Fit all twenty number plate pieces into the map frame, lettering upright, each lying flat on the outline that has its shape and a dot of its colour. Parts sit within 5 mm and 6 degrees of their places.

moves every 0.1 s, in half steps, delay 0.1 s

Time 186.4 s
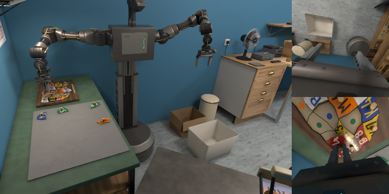C527 R316660568500600500600500495015e318565623 L622615627500600500407500464110e618525685

R468530513500510500500
R482534507500506500500
R493530501
R499522501
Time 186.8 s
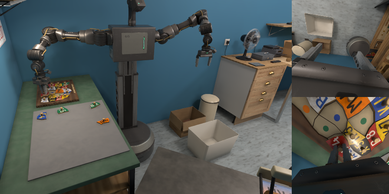C527 R311666570500600500600500490015e318566622 L622615627500600500407500464110e618525685

R500510500
hold
R500500500
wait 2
R500502500
R501504501
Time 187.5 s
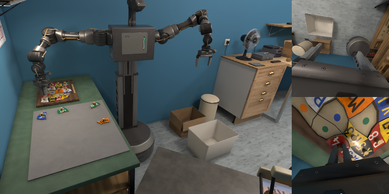C527 R311668570500600500600500490015e318566621 L622615627500600500407500464110e618525685

R503508500
R501510499
R500512497
R500510500
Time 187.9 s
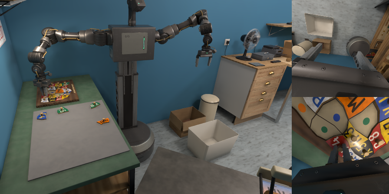C527 R311670570500600500600500490015e318567620 L622615627500600500407500464110e618525685

hold
R500502500
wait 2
R500502500500500500515
hold
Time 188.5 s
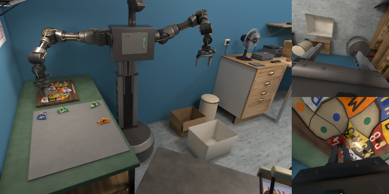C527 R311671570500600500600500490015e318567620 L622615627500600500407500464110e618525685

hold
hold
hold
hold
R500490500
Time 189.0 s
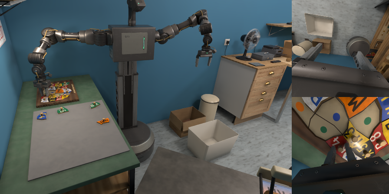C527 R311671570500600500600500490030e318567620 L622615627500600500407500464110e618525685

R500480500e499498510
R503470497e502498513
R510466493
R520470483
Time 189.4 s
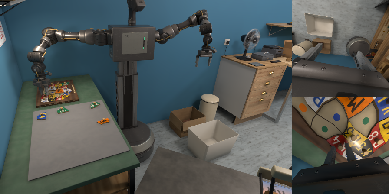C527 R312668570500600500600500490030e318567622 L622615627500600500407500464110e618525685

R532478473
R548486457
R563492444
R574498433
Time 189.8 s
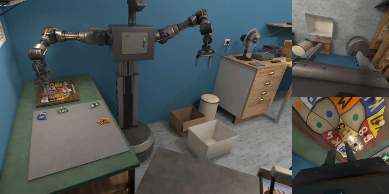C527 R319663563500600500600500490030e318566616 L622615627500600500407500464110e618525684

R584500426
R591500421
R592500420
R591500418
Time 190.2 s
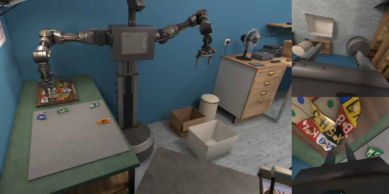C527 R334662550500600500600500490030e321567603 L622615627500600500407500464110e618525685

R590502420
R581504428
R570508440
R556510451
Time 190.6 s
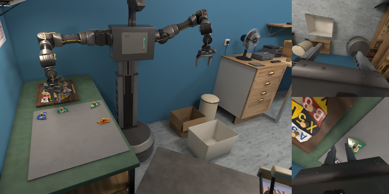C527 R353663532500600500600500490030e329570580 L622615626500600500407500464110e618525684

R542510463
R527508478
R514506489
R506504494
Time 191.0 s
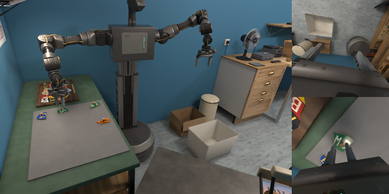C527 R361665526500600500600500490030e333571573 L622615626500600500407500464110e618525684

hold
hold
hold
R499512501
R497526503
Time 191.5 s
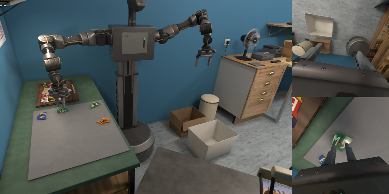C527 R361665525500600500600500490030e334571572 L622615627500600500407500464110e618525685

R497534503
R499532501500500500480e504500493
R500522500
R501508499
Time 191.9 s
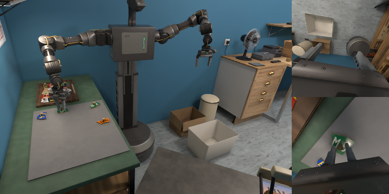C527 R361672526500600500600500490030e335572571 L622615627500600500407500464110e618525685

R501502501
hold
hold
R500500500500500500495
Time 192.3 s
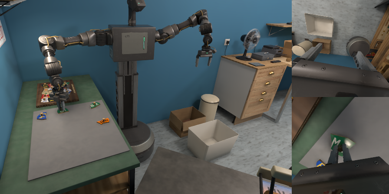C527 R361672525500600500600500490015e335572571 L622615627500600500407500464110e618525685

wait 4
R500486500
R499470501
R499456501500498500500
R497450506500494500500
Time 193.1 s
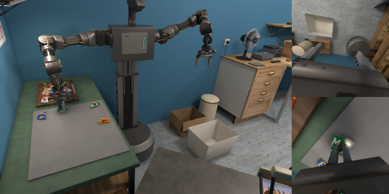C527 R361669526500600500600500490015e334571572 L622615626500600500407500464110e618525685

R494454511500486500500
R492464517500476500500
R488478524500462500500
R483490531500452500500
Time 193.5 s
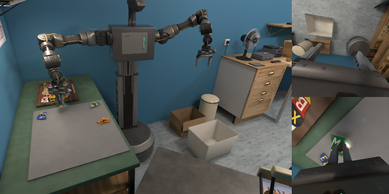C527 R360661528500600500600500500015e331570576 L622615627500600500407500464110e618525685

R481496540500444500500
R478498545500438500500
R476500547500432500500
R475500548501430499500
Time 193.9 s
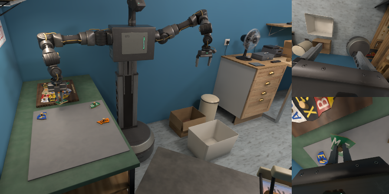C527 R356659535500600499593500537015e327569584 L622615627500600500407500464110e618525685

R476500550503428500500
R476500550501428501500
R475500548500430500500e485502552
R476500550500430500500e484500554
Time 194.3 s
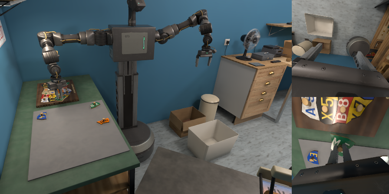C527 R352659545500600500564500577015e323568593 L622615627500600500407500464110e618525685

R476500550500428500500e486500557
R476500550500428500500e486488551
R475500548500428500500e489484554
R475498548500428500500
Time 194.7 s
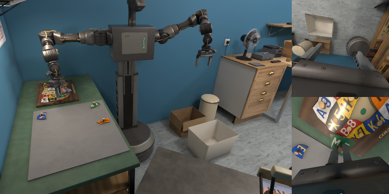C527 R347660555500600500520500598015e320568604 L622615627500600500407500464110e619525684

R476500550500428500500
R476500550501428499500
R476500550500430500500
R475498548500430500500e495492557
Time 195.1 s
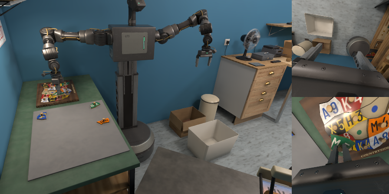C527 R342660565500600500470500595015e319565614 L622615627500600500407500464110e619525684

R475500548500430500500
R478500545500432500500
R479502544500438500500
R482504538500446500500
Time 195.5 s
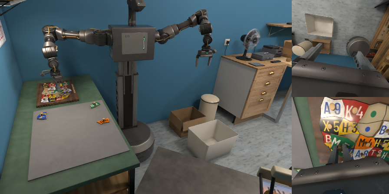C527 R337659575500600500429500570015e318562625 L622615627500600500407500464110e618525685

R486514528500456500500e500498528
R490522521500468500500e500506517
R493530513500480500500e500510503
R494532509500488500500e500510494
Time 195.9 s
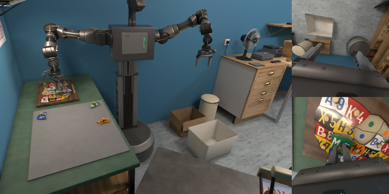C527 R335662581500600500410500544015e318561630 L622615627500600500407500464110e618525685

R497530503e499510496
R499522501
R500512500
hold
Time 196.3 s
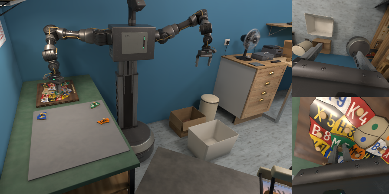C527 R334668582500600500408500539015e318563630 L622615627500600500407500464110e619525684

hold
hold
R500500500
R503502500
R503508500
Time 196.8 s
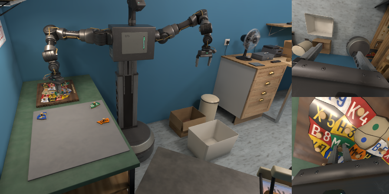C527 R334669582500600500408500539015e318564629 L622615627500600500407500464110e619525684

R501512499
R500512500
R501510499
hold
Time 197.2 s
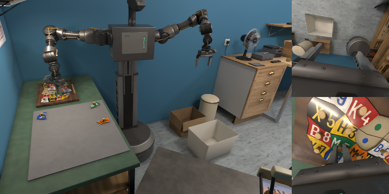C527 R334671582500600500408500539015e318564628 L622615627500600500407500464110e619525684

hold
hold
R500500500500498500515
hold
hold
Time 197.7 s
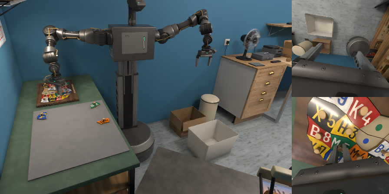C527 R334671582500600500408500538026e318564628 L622615627500600500407500464110e619525684

hold
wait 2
R500492500
R500482500
R503470497
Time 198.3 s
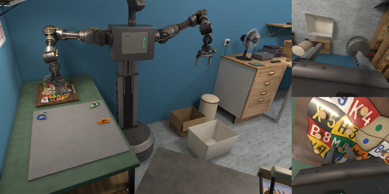C527 R334671582500600500408500538030e318564628 L622615627500600500407500464110e619525684

R510466493
R521470481
R534478471e501508467
R553488457
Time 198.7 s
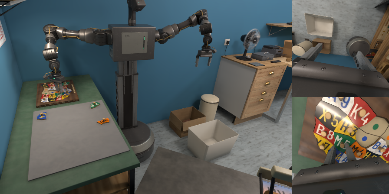C527 R337664579500600500408500538030e318562626 L622615627500600500407500464110e619525684

R572494444
R590498437
R603500435
R612500437
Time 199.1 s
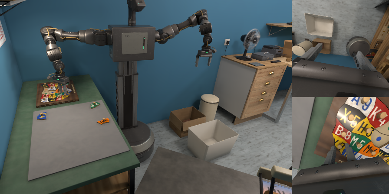C527 R350663570500600500408500538030e319565613 L622615627500600500407500464110e618525685

R617500441501500499500
R621498448
R624500453
R625500463e575518369
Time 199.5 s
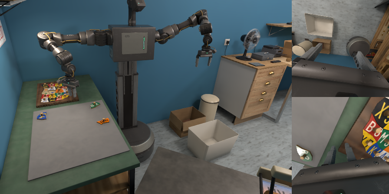C527 R373663557500600500408500538030e326569586 L622615627500600500407500464110e618525685

R624502470e585514376
R614502478
R602508485e589508406
R579510491e574504430
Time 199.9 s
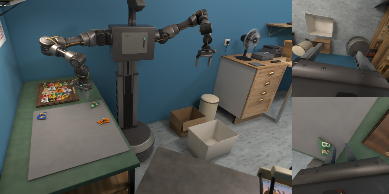C527 R400663550500600500408500538030e347573557 L622615626500600500407500464110e619525684

R558510495e559506451
R535510498e535508473
R521508498
hold
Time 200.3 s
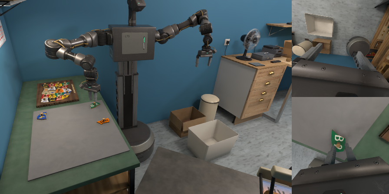C527 R410665549500600500408500538030e354574550 L622615627500600500407500464110e618525685

R503500500500500500500
hold
hold
R500512500
R500526500
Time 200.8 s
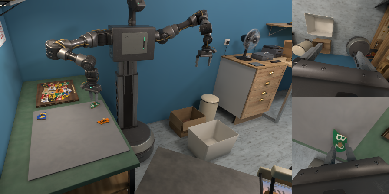C527 R412666549500600500408500538030e356575549 L622615627500600500407500464110e618525685

R500534500
R499532499500500500480
R500520500
R500510500
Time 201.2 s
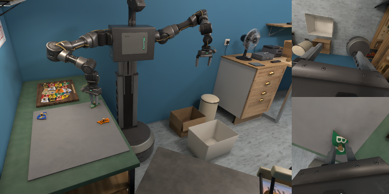C527 R412671549500600500408500539026e356578549 L622615627500600500407500464110e618525685

hold
hold
R500502500500500500495
hold
hold
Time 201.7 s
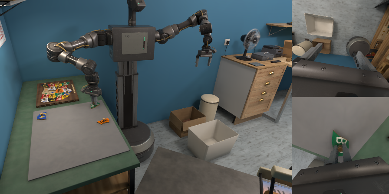C527 R412672549500600500408500539015e357578549 L622615627500600500407500464110e618525685

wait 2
R500488500
R500472500
R494454500500498500500
R487448502500496500500e483462509
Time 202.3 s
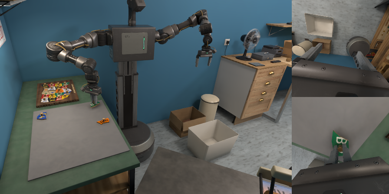C527 R411667549500600500408500538015e356576549 L622615626500600500407500464110e618525685

R472452503500492500500e475454517
R456464505500486500500
R431478508500478500500
R407488509500472500500
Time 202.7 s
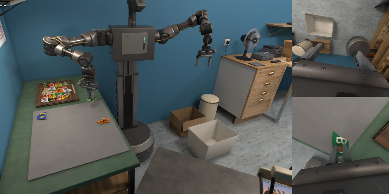C527 R405660549500600500405500531015e351570553 L622615627500600500407500464110e618525685

R387496515500466500500
R377500520500462500500
R373500527500460500500
R369500531500458500500
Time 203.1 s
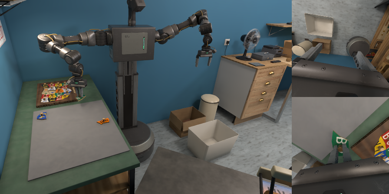C527 R382659553501600500400501508015e333569573 L621615627500600500407500464110e618525685

R369500534499458501500
R370500538499458501500e456488625
R372500542500456500500e470468613 Le500498497
R372500545500456500500e481460602
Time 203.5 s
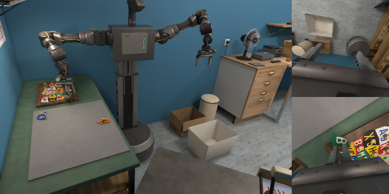C527 R353659562501600500403501475015e320567606 L621615627500600500407500464110e618525685

R373500549499456501500e487466599
R378498554499458501500e493476593
R379500558499458501500e498480582
R383500559500458500500e501482571
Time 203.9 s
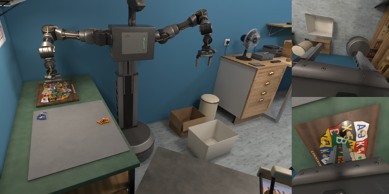C527 R331659571500600500413500451015e318562621 L622615627500600500407500464110e618525684

R396502558500462500500
R410506552501466501500
R431512542500474503500
R449520532499480501500
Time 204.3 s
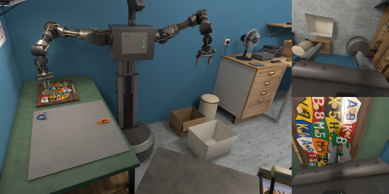C527 R309661583500600501429500429015e319558633 L622615627500600500407500464110e618525684

R469530520500488500500
R482534510500494500500e499518493
R493530501e499520493
R499520501e499514501
